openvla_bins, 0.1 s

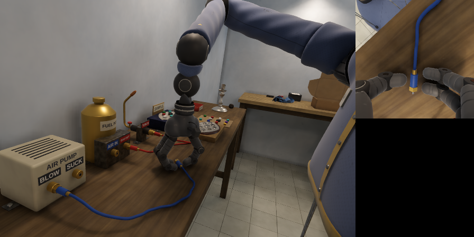R 3 154 681, -9 96 27, -90 4 -43, 27, tips 0 -26 158, 15 24 160, -15 24 160. Base. Camera 1136, 9 -96 -28

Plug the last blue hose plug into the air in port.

128 128 128 128 128 128 31 128 128 128 128 128 128 128 128 128 128 128 128
